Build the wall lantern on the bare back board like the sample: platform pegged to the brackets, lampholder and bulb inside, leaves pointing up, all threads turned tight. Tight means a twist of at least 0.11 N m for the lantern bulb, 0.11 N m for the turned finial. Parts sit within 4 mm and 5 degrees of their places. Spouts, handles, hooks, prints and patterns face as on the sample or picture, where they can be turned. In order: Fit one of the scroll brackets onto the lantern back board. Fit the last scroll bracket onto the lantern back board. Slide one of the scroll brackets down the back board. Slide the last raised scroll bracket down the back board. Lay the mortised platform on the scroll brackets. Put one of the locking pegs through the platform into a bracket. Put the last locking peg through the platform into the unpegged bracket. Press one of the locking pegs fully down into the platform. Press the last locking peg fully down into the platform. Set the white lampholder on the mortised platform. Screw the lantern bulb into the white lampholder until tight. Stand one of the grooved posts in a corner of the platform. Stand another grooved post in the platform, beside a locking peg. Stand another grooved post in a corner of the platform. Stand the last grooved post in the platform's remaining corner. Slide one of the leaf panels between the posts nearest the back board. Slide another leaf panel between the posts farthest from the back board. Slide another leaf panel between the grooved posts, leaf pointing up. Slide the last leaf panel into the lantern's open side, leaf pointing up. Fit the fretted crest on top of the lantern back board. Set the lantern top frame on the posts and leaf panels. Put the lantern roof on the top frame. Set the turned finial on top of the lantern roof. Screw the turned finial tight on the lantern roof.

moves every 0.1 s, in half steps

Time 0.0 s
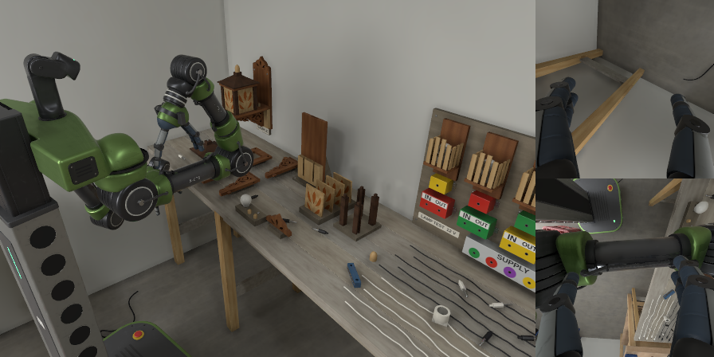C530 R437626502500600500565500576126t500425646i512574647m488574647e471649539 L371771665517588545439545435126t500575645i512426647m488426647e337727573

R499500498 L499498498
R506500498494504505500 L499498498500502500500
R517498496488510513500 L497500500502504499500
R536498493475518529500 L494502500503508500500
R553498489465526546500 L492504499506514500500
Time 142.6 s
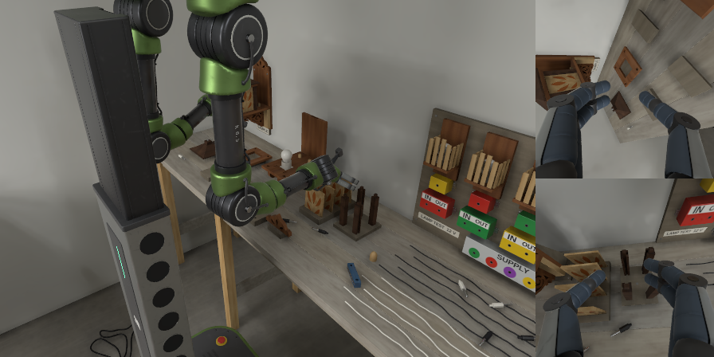C530 R565678550565559548559501420054t500464645i512534647m488535646e480631449 L466665626525566571480575437040t500529646i512472646m488472647e408630527

hold
hold
hold
Rt500505500i500495500m500495500 L518506487506506498500
L536518477512512495500
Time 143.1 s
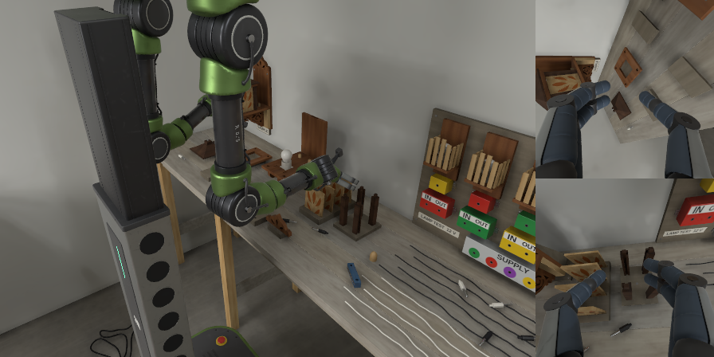C530 R565678550565559548559501420050t500466645i512533647m488533646e479631449 L467665626526565572479576438040t500529646i512472646m488472647e408630527

L560532456525526489500
Rt500504500i500497500 L574542439534536484500
Rt500510498i500492499m500493499 L576552419540546479500
Rt500501500i500499500m500499500 L570562406540550476500
Rt500498500i500501500 L559576397539552475500
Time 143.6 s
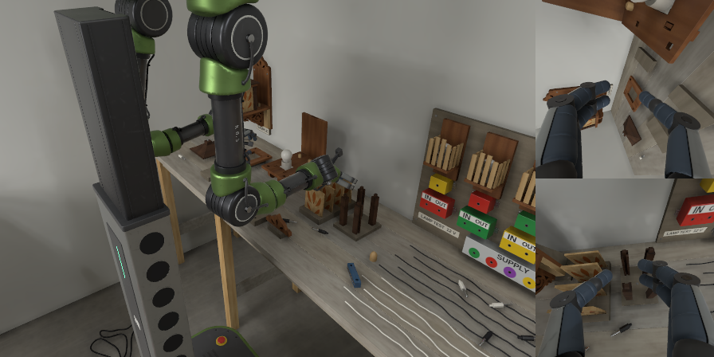C530 R565678550565559548559501420037t500473645i512526646m488528646e479631449 L481674613550545574476589462040t500529646i512472646m488472647e396627521

L551588390536550474500
L544598391530548474500
L538602397526544475500
L538592418519536479500
L538578443514528483500
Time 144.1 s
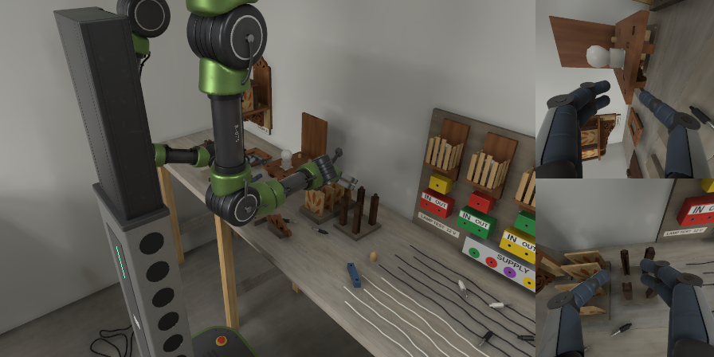C530 R565678550565559548559501420043t500469645i512529647m488529646e480631449 L490692595575522563483598486040t500529646i512472646m488472647e386624521

L540552476509520489500
L540530500
L530514511
hold
hold
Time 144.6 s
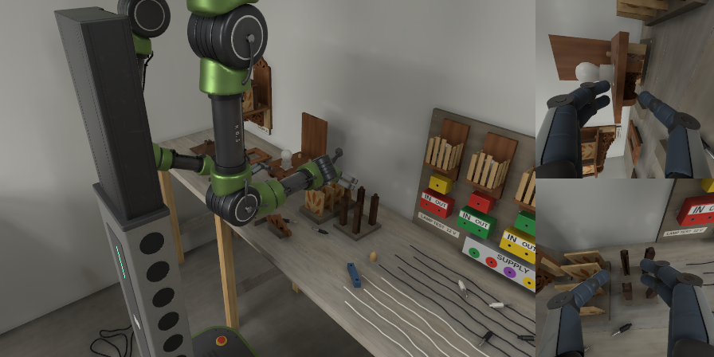C530 R565678550565559548559501420043t500469645i512529647m488529646e480631449 L497697594579517558486598490040t500529646i512472646m488472647e391626525

hold
hold
L512498505
L523500512
L530506517500500497500
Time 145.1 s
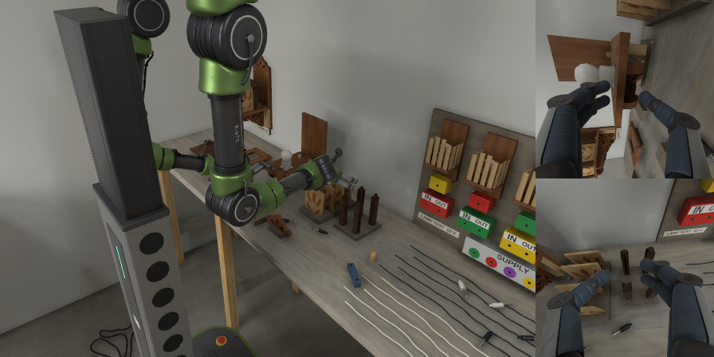C530 R565678550565559548559501420043t500469645i512529647m488529646e480631449 L499697595579517558486598490040t500529646i512472646m488472647e392627526

L529512515
L519518510
L510522505
L503524500
L500522500
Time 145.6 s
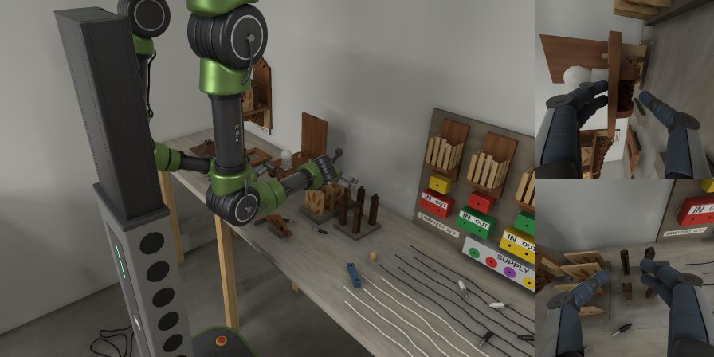C530 R565678550565559548559501420043t500469645i512529647m488529646e480631449 L502700597580516558487599490042t500529646i512470647m488470647e397628528

hold
Li500504500m500504500
Li500507500m500507500
Lm500508499
Li500510499m500510499
Li500511499m500511499
R500502500 Li500512498m500512498
R500520500 Li500513498m500513498
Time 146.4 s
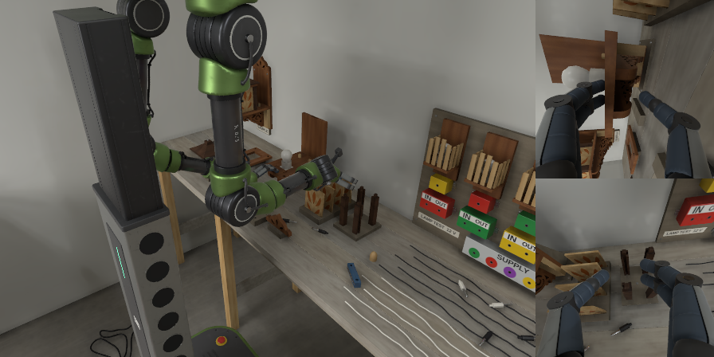C530 R565678550565559548559501420043t500469645i512529647m488529646e480631449 L502701597580515558488599491045t500529646i512467647m488467647e398629529

R500540500 Li500513498m500513498
R500554500 Li500514498m500514498
R500558500
R500542500 Li500514497m500515497
R500526500 Li500514497
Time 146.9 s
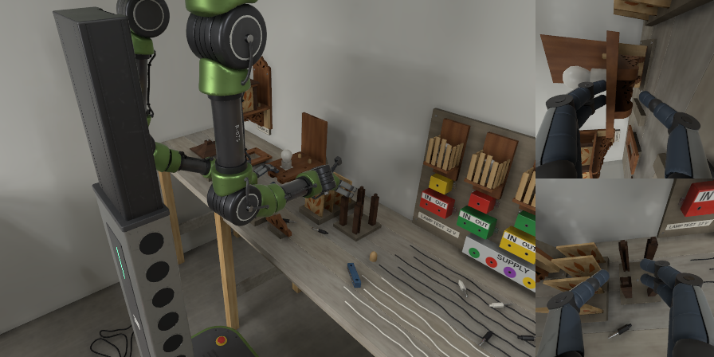C530 R565685550565559548559501420043t500469645i512529647m488529646e481631450 L502701597580515558488599491043t500529646i512469647m488469647e398629529

Li500515497m500515497
Li500515497m500516497
Li500516497
Lm500516496
Li500516496m500516496
Lm500516496
R501500502 L496514498i500516496m500516496
R501502504 Lm500517496
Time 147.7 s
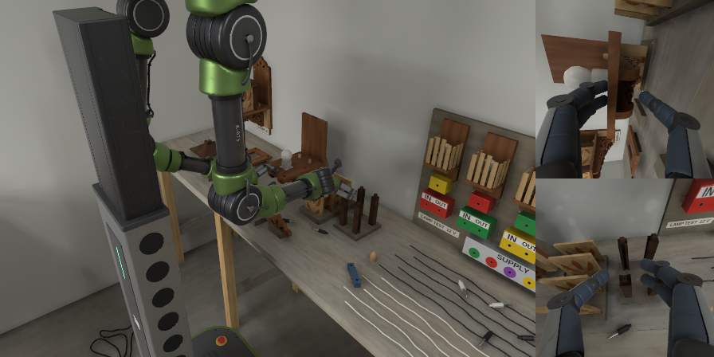C530 R565687550565559548559501420043t500469645i512529647m488529646e481631450 L502700597580515558489599491041t500529646i512471647m488471647e398629529

R501502504499498498500 Li500516496
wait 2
R501500502500500500500 Li500517496m500517496
hold
Lm500518496
R501514502t500504500i500495500m500496500
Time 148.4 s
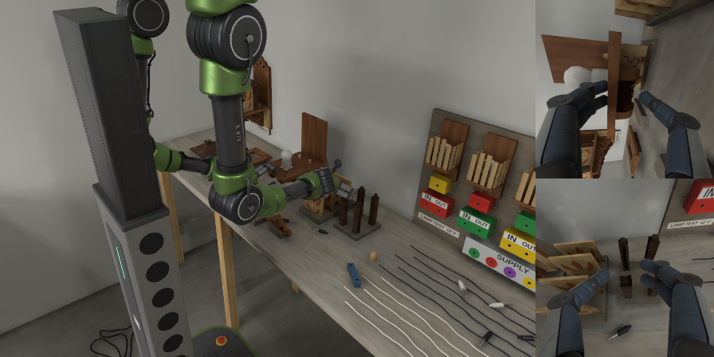C530 R565688550565559549560500420043t500469645i512529647m488529646e481631450 L502700597580515558489599491041t500529646i512471647m488471647e398629529

R501542502
R501560502498500501500t500504500i500495500m500496500 Li500517496
R501566502t500504500i500495500m500496500
R501552502t500504500i500495500m500496500
Rt500504500i500495500m500496500 Li500518495m500518495
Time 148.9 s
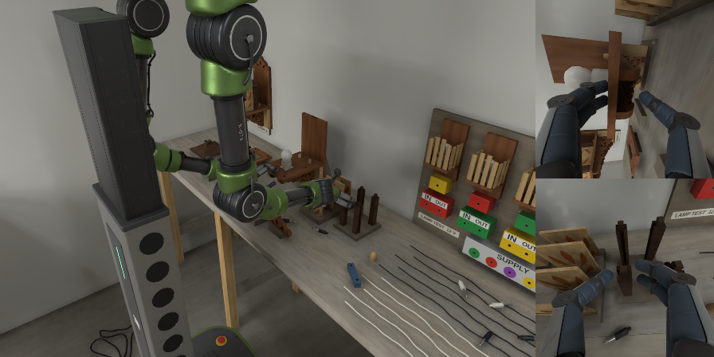C530 R565697550564559548560500420029t500476645i512521647m488523646e484631453 L502700597580514558489599491040t500529646i512471647m488471647e398629529

Rt500504500i500495500m500496500
Rt500504500i500495500m500496500
Rt500504500i500495500m500496500
Rt500504500i500495500m500496500
Rt500504500i500495500m500496500 Lm500518496
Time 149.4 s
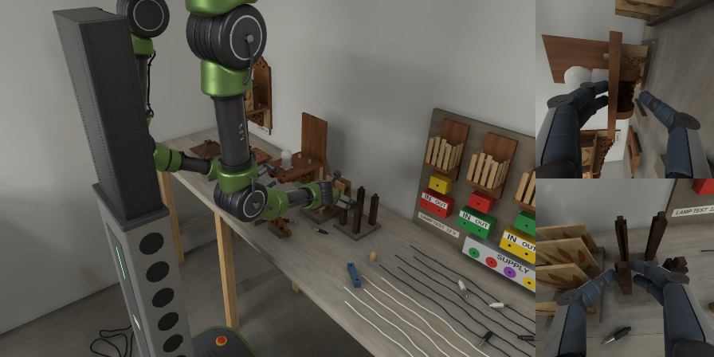C530 R565699550564559548560500420018t500481645i512515647m488518646e484631453 L503700598580514558489599491040t500529646i512472646m488472646e398629529

Rt500499500i500499500m500496500
Rm500496500
Rm500496500
Rm500495500
Rt500506498i500495498m500497499
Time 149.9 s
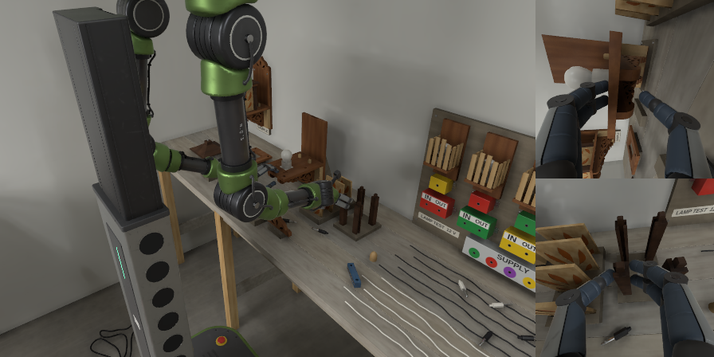C530 R565698550564559548560500420018t500479645i512515647m488514647e484631453 L502700598580514558489599491040t500529646i512472646m488472647e398629529

Rt500518493i500486495m500489495
R500490500t500528486i500478490m500481490 Li500518496m500519495
R500470500t500529485i500477489m500478489
R498440504m500478489
R495410507
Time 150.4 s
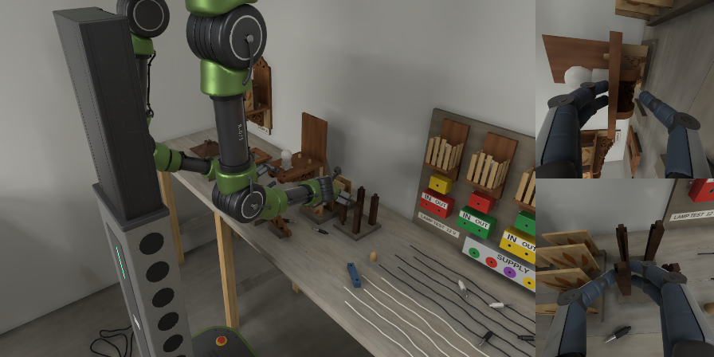C530 R565695550564559548560500420013t500483644i512513646m488513646e483631452 L502700597580514558489599491040t500529646i512472647m488472646e398629529

R485386516i500477489
R474366531503502500500
R454362547
R434370567 Li500517496
R413388583
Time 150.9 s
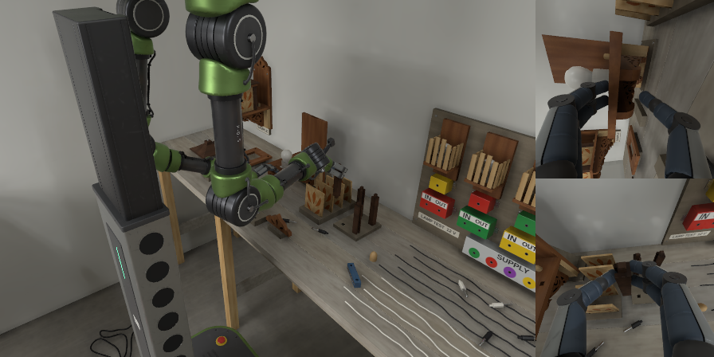C530 R558669558565559548559501420013t500483644i512513646m488513646e480631449 L502700597580514558489599491040t500529646i512472647m488472646e398629529

R396410594503502500500
R382434599
R370454601
R362472597
R357484594
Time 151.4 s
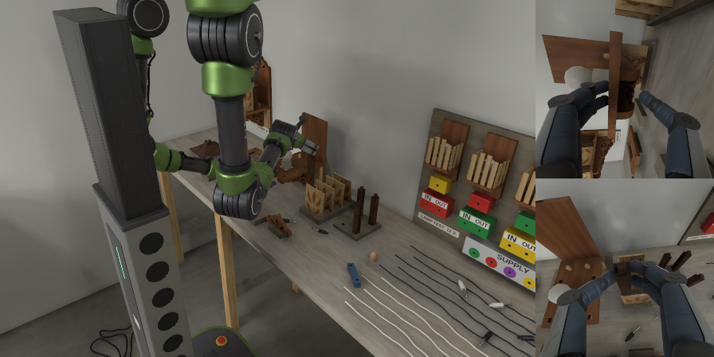C530 R535658576565559548558501419013t500483644i512513646m488513646e483631452 L502700598580514558489599491040t500529646i512472647m488472646e398629529

R360496583503500503500
R370508569
R397522552t500526487i500476488m500477489
R431534533
R463536518
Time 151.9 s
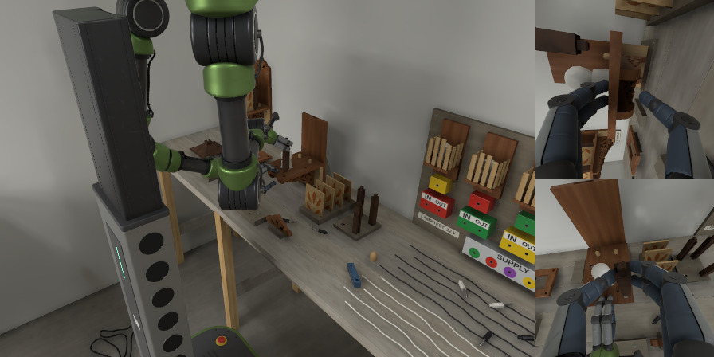C530 R513661587565559548558502419013t500483644i512513646m488513646e483631460 L502700598580514558489599491040t500529646i512472647m488472646e398629529

R485528507
hold
hold
R500502500
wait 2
R501506502499502498500
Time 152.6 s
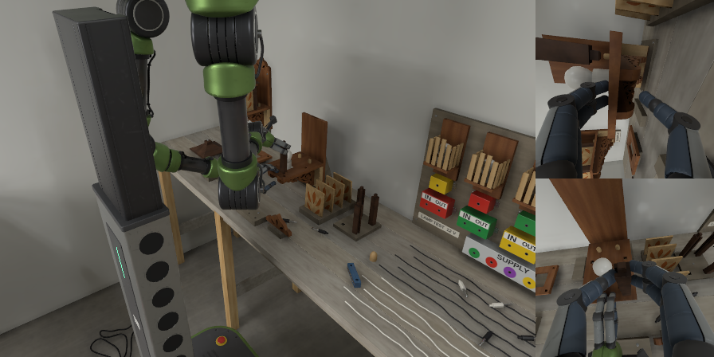C530 R512663588565559548558502419013t500483644i512513646m488513646e483631461 L502700598580514558489599491040t500529646i512472647m488472646e398629529

R500510503496506495500 Lm500518496
R500514503496508495500
R500518503
R500524503497504497500
R501530502 Li500516495m500518495
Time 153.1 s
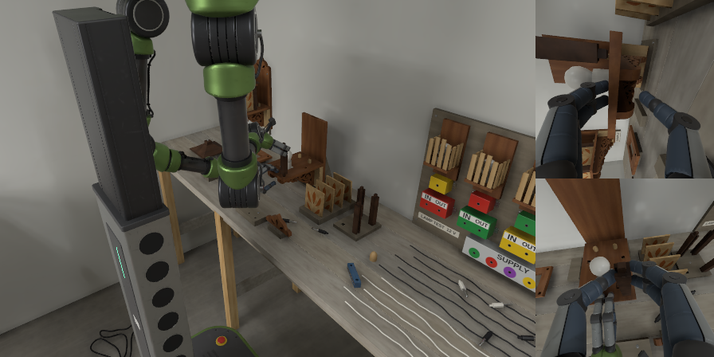C530 R512666588568558545555500417013t500483644i512513646m488513646e483631462 L502700598580514558489599491040t500529646i512472647m488472647e398629529

R501534502
R502536499
R502534499
Li500516496
R504514499
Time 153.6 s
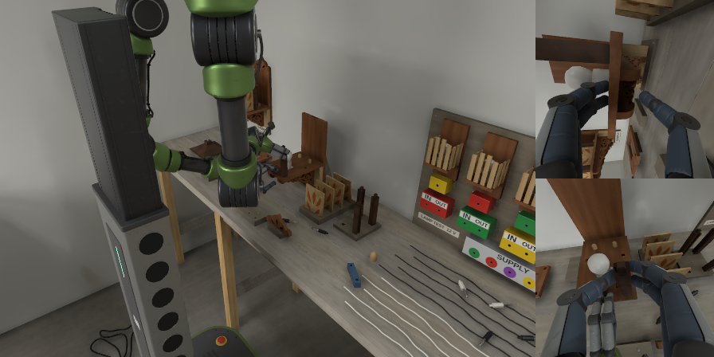C530 R512669588569557545555499417013t500483644i512512646m488513646e483631463 L502700597580514558489599491039t500529646i512472646m488472647e398629529

R504504499
R503502497
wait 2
R503504500
hold
Rt500525488m500477488 Lm500517495
hold
R504504499 Li500515496
R504502499
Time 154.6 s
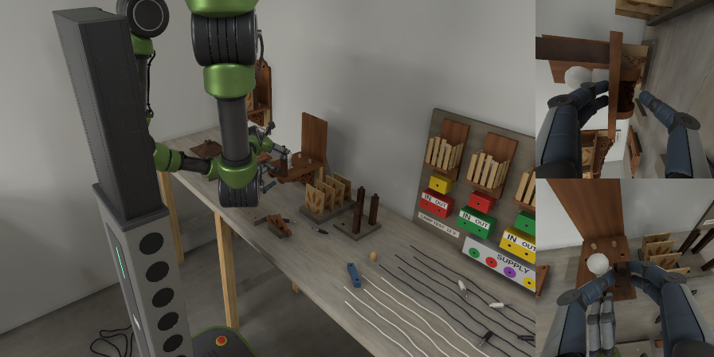C530 R512669588568558545555499417013t500483644i512512646m488513646e483631463 L502700598580514558489599491039t500529646i512472646m488472646e398629529

hold
R504502499
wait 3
Rt500519492i500481492m500482492
R501500502t500507498i500493498m500494498
Rt500499500i500501500m500501500 Li500515497
Rt500498500i500502500m500502500
Rt500497500i500503500m500503500
